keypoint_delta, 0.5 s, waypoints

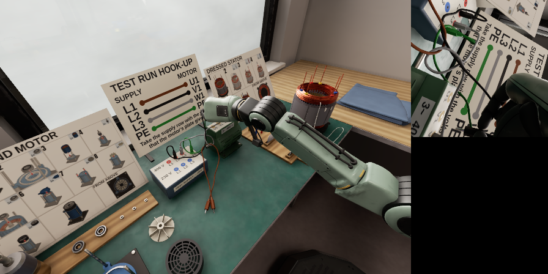R 21 372 595, 4 37 93, -100 3 3, 0, tips 23 47 129, 24 72 131, 8 54 76, -14 51 68. Camera 1362, -4 65 76, 100 7 0

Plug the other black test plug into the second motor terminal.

R498503501506496501497495501t500502499i501497499m500500502r500499501
